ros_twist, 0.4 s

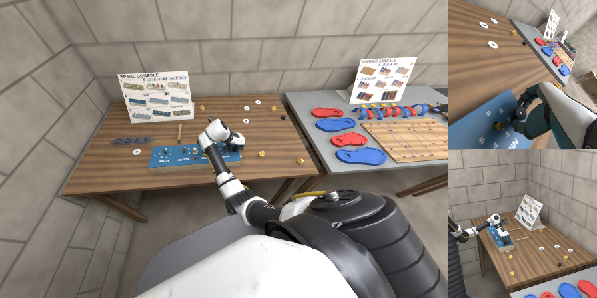R 483 -295 74, -1 1 -100, 6 -100 -1, 30, tips 15 24 124, 24 69 125, 6 68 125, -11 42 56, -22 42 51. Base. Head -25 52. Camera 62 -35 704, 55 -26 -79, -42 -91 0

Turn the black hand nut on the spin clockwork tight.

twist: {linear: {x: -0.003, y: 0.001, z: 0.001}, angular: {x: 0.00, y: -0.02, z: 2.14}}
gripper: {position: 0.030}
thumb: {thumb_x: 0.000, thumb_y: 0.000, thumb_z: 0.000}
index: {index_x: 0.000, index_y: 0.000, index_z: 0.000}
middle: {middle_x: 0.000, middle_y: 0.004, middle_z: 0.000}
ring: {ring_x: 0.001, ring_y: -0.004, ring_z: 0.016}
little: {little_x: 0.001, little_y: -0.004, little_z: 0.013}
cmd_vel: {linear: {x: 0.000, y: 0.000}, angular: {z: 0.000}}
head: {pan: 0.00, tilt: 0.00}
